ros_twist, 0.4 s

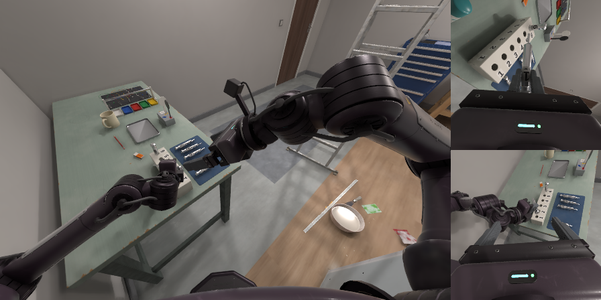R 396 23 369, 33 72 -61, 86 -49 -11, 110. L 505 166 175, 82 17 -55, 57 -6 82, 18. Camera 136 -6 629, 70 -6 -71, -8 -100 0

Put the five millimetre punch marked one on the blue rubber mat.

right_twist: {linear: {x: 0.000, y: 0.000, z: 0.000}, angular: {x: 0.00, y: 0.00, z: 0.00}}
right_gripper: {position: 0.110}
left_twist: {linear: {x: 0.000, y: 0.000, z: -0.002}, angular: {x: 1.66, y: 0.34, z: -1.12}}
left_gripper: {position: 0.000}
